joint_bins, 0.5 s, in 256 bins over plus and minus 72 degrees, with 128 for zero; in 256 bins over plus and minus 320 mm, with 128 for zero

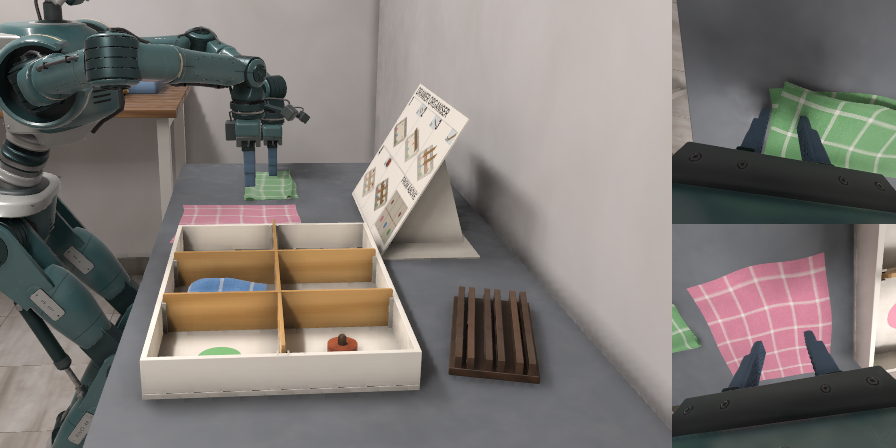R joints 114 53 -115 106 -79 80 49, 450 -257 911, 2 0 -100, 0 -100 0, 52. L joints 94 37 -108 91 -86 73 -126, 500 175 813, 0 -3 -100, 2 -100 3, 37. Torso joints 315. Base. Camera 479 -1769 1321, 9 94 -32, 100 -9 2

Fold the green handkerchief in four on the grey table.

128 128 128 128 128 128 128 121 128 128 128 128 128 128 128 24 128 128 128 128
